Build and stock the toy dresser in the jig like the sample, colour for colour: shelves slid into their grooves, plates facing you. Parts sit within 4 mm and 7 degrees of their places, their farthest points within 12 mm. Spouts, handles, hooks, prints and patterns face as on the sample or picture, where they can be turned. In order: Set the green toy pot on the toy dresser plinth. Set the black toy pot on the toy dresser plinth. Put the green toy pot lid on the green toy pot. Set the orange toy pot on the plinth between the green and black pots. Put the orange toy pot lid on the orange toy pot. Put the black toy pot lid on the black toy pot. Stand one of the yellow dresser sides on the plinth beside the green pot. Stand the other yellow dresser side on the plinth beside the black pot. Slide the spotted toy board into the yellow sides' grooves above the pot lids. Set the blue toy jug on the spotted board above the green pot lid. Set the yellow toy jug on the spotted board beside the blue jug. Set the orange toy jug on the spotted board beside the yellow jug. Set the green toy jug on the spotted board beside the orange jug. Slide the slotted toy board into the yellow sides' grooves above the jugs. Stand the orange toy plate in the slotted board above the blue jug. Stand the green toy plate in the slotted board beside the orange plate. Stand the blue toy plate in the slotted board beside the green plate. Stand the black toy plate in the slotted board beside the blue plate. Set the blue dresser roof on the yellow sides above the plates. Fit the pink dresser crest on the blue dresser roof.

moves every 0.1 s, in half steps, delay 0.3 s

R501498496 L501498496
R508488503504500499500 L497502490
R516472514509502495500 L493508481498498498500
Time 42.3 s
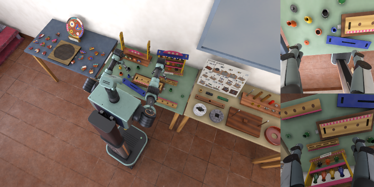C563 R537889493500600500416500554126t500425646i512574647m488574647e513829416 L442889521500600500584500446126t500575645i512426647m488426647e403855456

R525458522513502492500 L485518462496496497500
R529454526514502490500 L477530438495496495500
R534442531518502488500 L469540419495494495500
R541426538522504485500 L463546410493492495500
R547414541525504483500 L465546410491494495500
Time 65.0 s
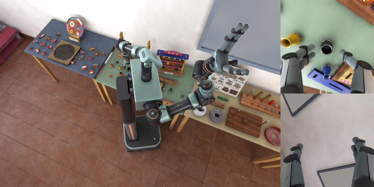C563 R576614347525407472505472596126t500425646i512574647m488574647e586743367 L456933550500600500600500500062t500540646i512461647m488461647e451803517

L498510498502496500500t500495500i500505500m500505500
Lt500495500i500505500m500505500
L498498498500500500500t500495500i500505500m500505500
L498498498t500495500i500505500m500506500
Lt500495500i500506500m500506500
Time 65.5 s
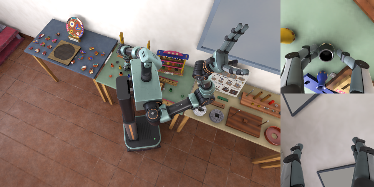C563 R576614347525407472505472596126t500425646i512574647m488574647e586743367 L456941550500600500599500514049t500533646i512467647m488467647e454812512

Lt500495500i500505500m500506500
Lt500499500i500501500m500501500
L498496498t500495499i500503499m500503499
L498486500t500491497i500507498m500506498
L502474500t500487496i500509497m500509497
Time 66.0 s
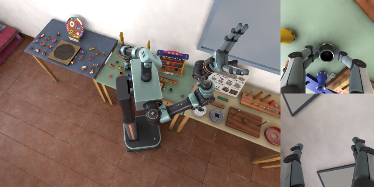C563 R576614347525407472505472596126t500425646i512574647m488574647e586743367 L456941550500600500599500514037t500528646i512473647m488474647e454812512

L517464494496508501500t500488496
L537464485493516503500i500510498m500509498
L562466477491528507500
L583470470489538508500
L594470465489542508500
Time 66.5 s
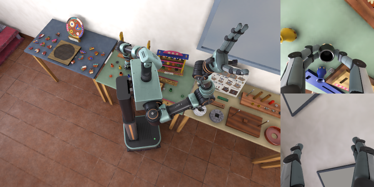C563 R575614347525407472505472596126t500425646i512574647m488574647e586743367 L457936550500600499599500512035t500526645i512473646m488475647e452807515

L595468459491542509500
L590468450493544505500
L587468444496544501500
L580470439498542500500
L580472433499544496500
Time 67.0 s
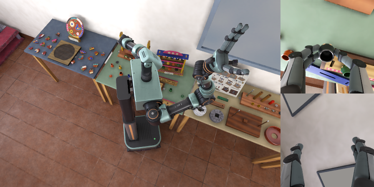C563 R576614347525407472505472596126t500425646i512574647m488574647e586743367 L481928541490599491596508474035t500526645i512474647m488475647e458799525

L577480430501546492500
L573488428501546490500
L574498424500546488500
L570508423500544486500
L568516421502544488500
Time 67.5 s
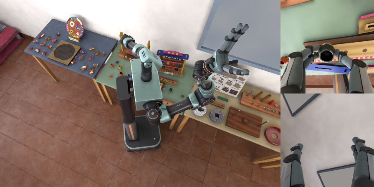C563 R576614347525407472505472596126t500425646i512574647m488574647e586743367 L501922526489599495580506440035t500526645i512474647m488475647e461799526

L566520423503542490500
L556526431503536492500
L546530444501530496500
L527528466500518498500
L513524482500508498500
